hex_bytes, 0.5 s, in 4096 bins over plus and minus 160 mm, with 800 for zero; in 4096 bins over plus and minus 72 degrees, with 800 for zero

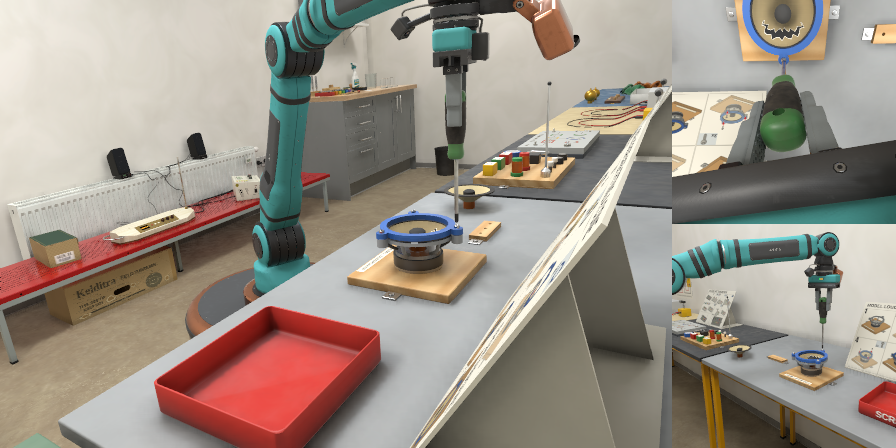R 173 81 750, 0 100 1, 36 -1 93, 31. Camera 346, -2 30 95, 100 8 0

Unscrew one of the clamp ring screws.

8117F08017FE803E7CCD9
